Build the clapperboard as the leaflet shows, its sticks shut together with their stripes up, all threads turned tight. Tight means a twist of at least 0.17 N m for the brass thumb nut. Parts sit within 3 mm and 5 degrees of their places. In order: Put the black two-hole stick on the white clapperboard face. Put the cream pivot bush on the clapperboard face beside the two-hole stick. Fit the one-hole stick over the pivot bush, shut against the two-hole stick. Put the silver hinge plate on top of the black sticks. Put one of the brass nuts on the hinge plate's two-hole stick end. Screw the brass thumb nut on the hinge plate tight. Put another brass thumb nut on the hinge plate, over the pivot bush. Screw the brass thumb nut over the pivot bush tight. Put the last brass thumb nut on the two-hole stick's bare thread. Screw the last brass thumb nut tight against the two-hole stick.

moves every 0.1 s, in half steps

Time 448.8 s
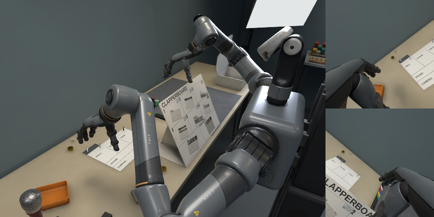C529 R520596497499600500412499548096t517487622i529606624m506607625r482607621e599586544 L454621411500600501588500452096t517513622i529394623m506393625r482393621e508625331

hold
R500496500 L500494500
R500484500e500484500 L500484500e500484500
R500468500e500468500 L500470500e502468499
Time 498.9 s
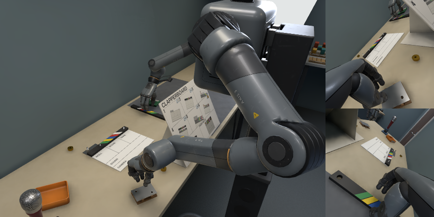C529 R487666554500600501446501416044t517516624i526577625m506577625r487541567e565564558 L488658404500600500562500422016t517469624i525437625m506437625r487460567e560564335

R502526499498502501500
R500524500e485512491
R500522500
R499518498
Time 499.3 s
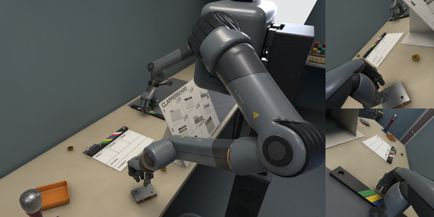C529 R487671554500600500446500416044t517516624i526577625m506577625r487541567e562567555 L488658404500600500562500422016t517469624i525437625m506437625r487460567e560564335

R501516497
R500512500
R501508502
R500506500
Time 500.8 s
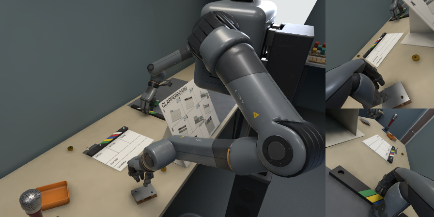C529 R486671554500600500446500416029t517523624i526569625m506568625r487541567e562568555 L488658404500600500562500422016t517469624i525437625m506437625r487460567e560564335

Rt500504500i500495500m500495500
Rt500504500i500495500m500495500
Rt500499500i500497500m500500499
Rt501506499i500498499m500498499r500500499
Rt501513497i500496498m500496498r500500497
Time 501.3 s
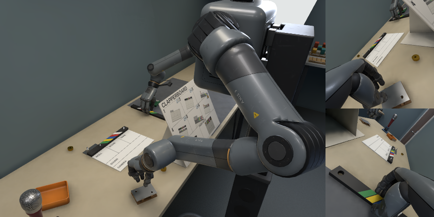C529 R486671554500600500446500416024t517524624i525565625m506565624r487541567e562568555 L488658404500600500562500422016t517469624i525437625m506437625r487460567e560564335

Rt502518496i500494498m500493498
Rt501512497i500495499m500495498r500500497
Rt501505499i500498500m500497499r500500497
R500502500m500499500r500500497
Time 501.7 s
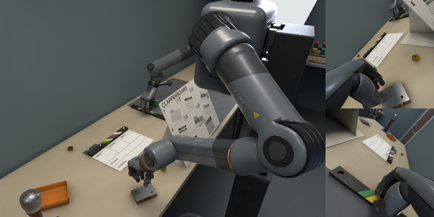C529 R486671554499600500446500416014t517532622i525562624m506563623r487541563e562567555 L488658404500600500562500422016t517469624i525437625m506437625r487460567e560564335

R500500500t500502500i500498500m500498500
R500492500t500503500m500497500r500501498
R500484500t500505499i500497499m500496499
R494474494497500499500t501506498i500497499
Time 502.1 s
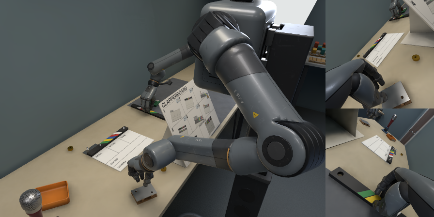C529 R486669554500600500446500416012t517532623i525560624m506562624r487542560e563566556 L488658404500600500562500422016t517469624i525437625m506437625r487460567e560564335

R488466489496504498500t501507498r500500499
R471454476493508500500t501508498i500498500m500495498
R459444464488512500500t501508498r500500498 L500500500
R447436453487516499500t501509497i500498499m500493497r500501498e488474510
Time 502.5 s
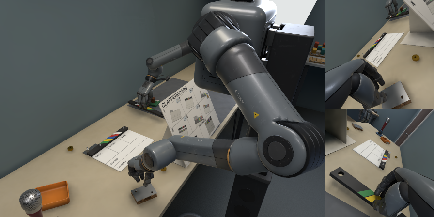C529 R481660549500600494441496419010t517534622i525558623m506563625r487542559e563563558 L488658404500600500562500422016t517469624i525437625m506437625r487460567e560564335

R438432447486520497500t501509497e480470510
R431440439492526495500r500501498e474470507
R428450434499530491500e463466502
R424460427506534487500e443458496
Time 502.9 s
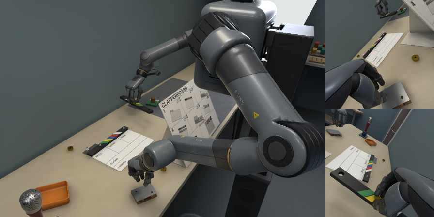C529 R466647536503599489427495432009t518534622i524556622m506564625r486543557e557556559 L488658404500600500562500422016t517469624i525437625m506437625r487460567e560564335

R420468422511538484500e423452487
R418472419512540481500
R417472420512542478500
R418474422511542476500
